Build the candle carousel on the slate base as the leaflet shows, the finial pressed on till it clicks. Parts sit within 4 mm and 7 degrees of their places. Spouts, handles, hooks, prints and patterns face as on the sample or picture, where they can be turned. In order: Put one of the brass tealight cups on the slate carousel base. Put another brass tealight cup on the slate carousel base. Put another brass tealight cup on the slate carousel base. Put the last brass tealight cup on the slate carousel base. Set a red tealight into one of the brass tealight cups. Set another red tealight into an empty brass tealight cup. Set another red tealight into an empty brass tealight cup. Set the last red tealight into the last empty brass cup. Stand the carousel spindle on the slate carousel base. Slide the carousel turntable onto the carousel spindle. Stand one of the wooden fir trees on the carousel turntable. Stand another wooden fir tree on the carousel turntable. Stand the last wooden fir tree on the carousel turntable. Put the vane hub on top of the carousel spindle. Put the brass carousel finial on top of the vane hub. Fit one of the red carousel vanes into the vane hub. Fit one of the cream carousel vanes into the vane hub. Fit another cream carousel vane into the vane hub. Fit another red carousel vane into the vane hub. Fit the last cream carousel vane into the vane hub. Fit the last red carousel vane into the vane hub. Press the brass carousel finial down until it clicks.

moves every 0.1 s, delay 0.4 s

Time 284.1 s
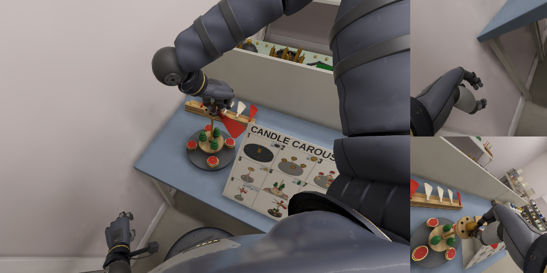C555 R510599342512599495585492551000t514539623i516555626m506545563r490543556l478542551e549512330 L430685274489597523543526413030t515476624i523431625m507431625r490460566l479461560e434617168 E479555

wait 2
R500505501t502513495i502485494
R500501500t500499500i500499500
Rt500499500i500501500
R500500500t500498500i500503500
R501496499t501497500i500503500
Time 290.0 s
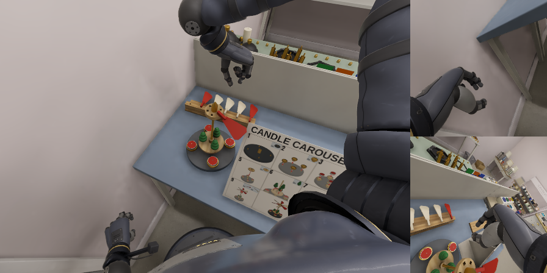C555 R527588366509599492597493522007t515531624i515562626m506543573r490541565l479539559e562511328 L430685274489597523543526413030t515476624i523431625m507431625r490460566l479461560e434617167 E479555

R511552517502517500500
R508553513502517500500e491545513
R505554510502517500500e490546510
R504555507501517500500
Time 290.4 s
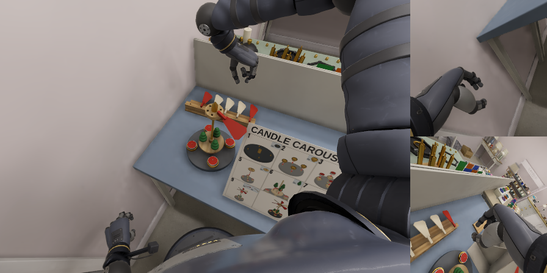C555 R534600377507599492600493502007t515531624i515562626m506543574r490540566l478539560e561520333 L430685274489597523543526413030t515476624i523431625m507431625r490460566l479461560e434616167 E479555

R503554504501516500500
R501551502502515500500
R500542501502512501500
R500530500501508501500
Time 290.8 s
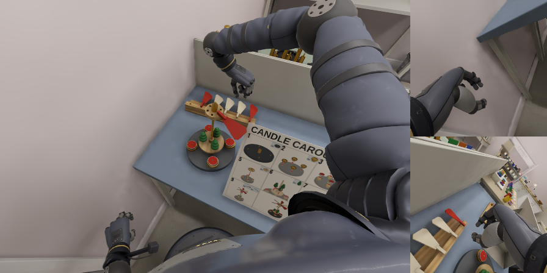C555 R537627383505600491596493473007t515531624i515562626m506543574r490540566l478539560e555545339 L430685274489597523543526413030t515476624i523431625m507431625r490460566l479461560e434617167 E479555

R500515500
R500505500
hold
hold
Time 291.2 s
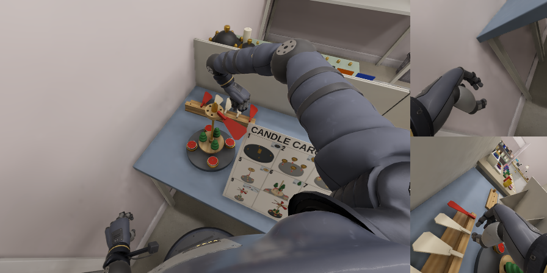C555 R538644384503600492590494457007t515531624i515562626m506543574r490540566l478539560e550558339 L430685274489597523543526413030t515476624i523431625m507431625r490460566l479461560e434617166 E479555

hold
hold
hold
R501506500
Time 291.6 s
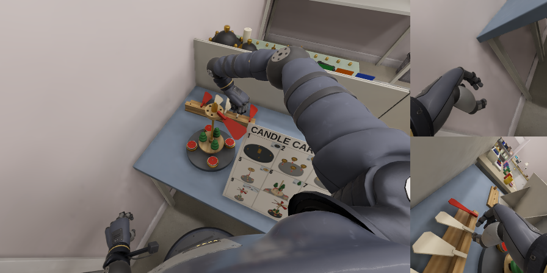C555 R538646384503600492590494456007t515531624i515562626m506543574r490540566l478539560e549562339 L430685274489597523543526413030t515476624i523431625m507431625r490460566l479461560e434617167 E479555

R501512499
R500514499
R500512500
R500508500
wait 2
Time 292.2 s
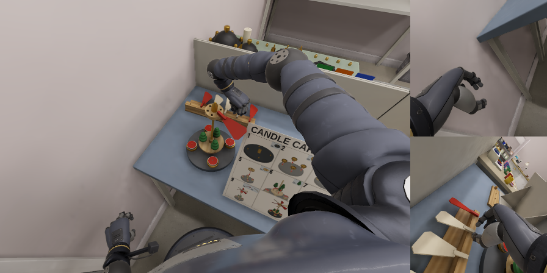C555 R538649384503600492590494456007t515531624i515562626m506543574r490540566l478539560e548564338 L430685274489597523543526413030t515476624i523431625m507431625r490460566l479461560e434617167 E479555

hold
Rt500504500i500495500
hold
Rt500504500i500494500
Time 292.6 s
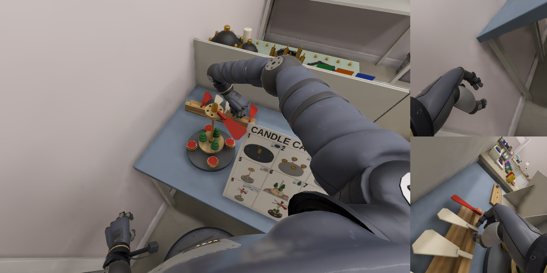C555 R538652384503600492590494456007t515531624i515562626m506543574r490540566l478539560e546566338 L430685274489597523543526413030t515476624i523431625m507431625r490460566l479461560e434617167 E479555

Rt500504500i501494500
Ri501494500
Rt500500499i500497499
Rt501504498i501493497m500500499r500500499l501500499
Rt501508497i502490496m501500497r500500497l501500497
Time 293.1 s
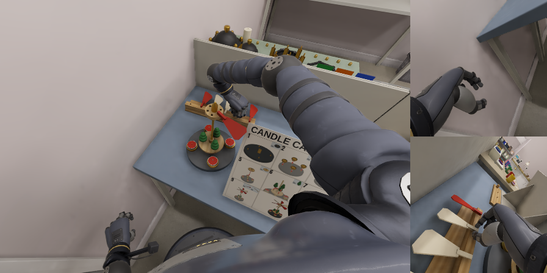C555 R538652384503600492590494456000t515535624i516558626m506543574r490540566l478539560e547566338 L430685274489597523543526413030t515476624i523431625m507431625r490460566l479461560e434617167 E479555

R500496500t501511497i501494497
R500488500t501510498i501496498m500500497r500500497l501500497
R500477500500497500500i500496498m500500497r500500497
R500467500500492500500m500500497r500500497l501500498
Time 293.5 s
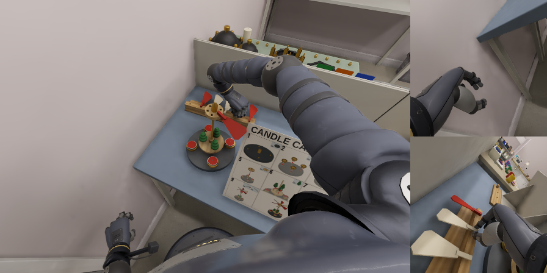C555 R538652384503600492590494456000t515534624i516552626m506543573r490540565l479539559e547566338 L430685274489597523543526413030t515476624i523431625m507431625r490460566l479461560e434617167 E479555

R500463499500488500500i501496498m500500497r500500497l500500498
R499464499500484500500
R499466500500481499500i501496498m500500497r500501497l500500498
R499466500500481499500
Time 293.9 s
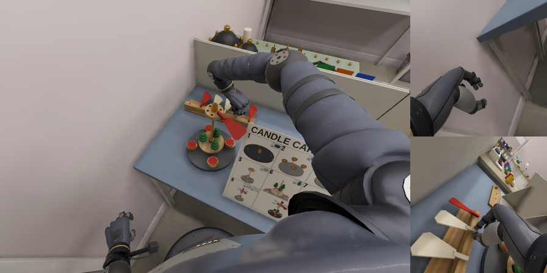C555 R538647384503600493590494457000t515534625i517552626m506543569r490540562l479539556e549562338 L430685274489597523543526413030t515476624i523431625m507431625r490460566l479461560e434617166 E479555

R499467500500481500500
R499467499499481500500t502510497i501496498m500501498r499501499l500501499
R499467499499481500500
R499467499500480500500e514473493
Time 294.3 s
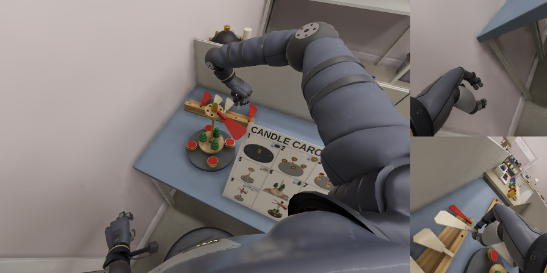C555 R538632384505600494598494479000t515534625i517552626m506543566r490540559l479539553e557549339 L430685274489597523543526413030t515476624i523431625m507431625r490460566l479461560e434617167 E479555

R498467500500480500500i500496498m500501499r500501499l500501499
R498466500500481500500
R497467499500481500500
R497468499500481500500
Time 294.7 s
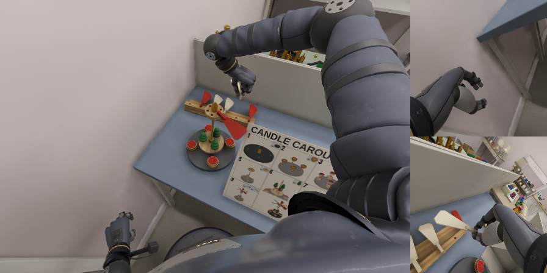C555 R537617383506600495600494507000t515534625i517552626m506544563r490541557l479540552e564538337 L430685274489597523543526413030t515476624i523431625m507431625r490460566l479461560e434617167 E479555

R497467499500481500500
R496467499500481500500e515481488
R495467499500481500500e514481487
R494467499500480500500
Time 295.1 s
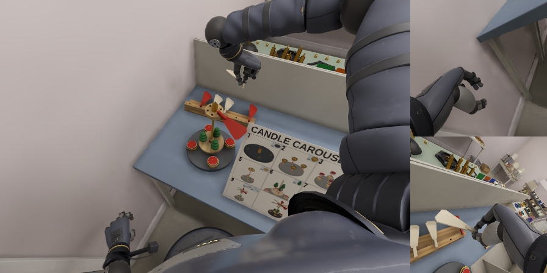C555 R536601383508600498592494539000t515534625i517552626m506545562r490542556l478541551e573526332 L430685274489597523543526413030t515476624i523431625m507431625r490460566l479461560e434616167 E479555

R494467498500480500500
R493468498500481500500
R492469498500481500500
R489469498500481500500e510489489
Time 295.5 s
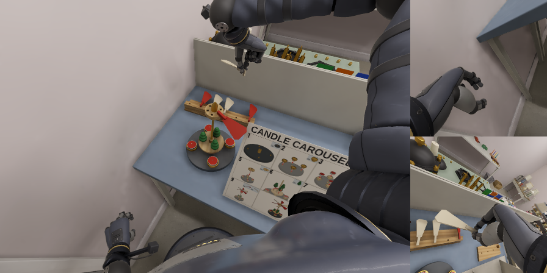C555 R535587383508600500577494564000t515534625i517552626m506545562r490542556l478541551e579518327 L430685274489597523543526413030t515476624i523431625m507431625r490460566l479461560e434616167 E479555

R486471498500481500500e507489491
R481474497500481500500t502511497i500497498r500501500l500501500
R477481496500481500500
R473490495500482501500
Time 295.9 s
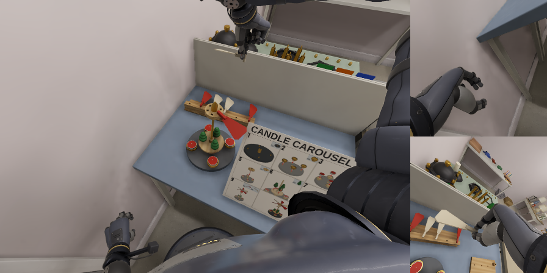C555 R532575382508600502558494581000t515534625i517552626m506545562r490542556l478541551e584515323 L430684274489597523543526413030t515476624i523431625m507431625r490460566l479461560e434616166 E479555

R471496493500482501500
R470499490500481500500
R471500486500480500500e496498500
R473500482500481501500e499498499
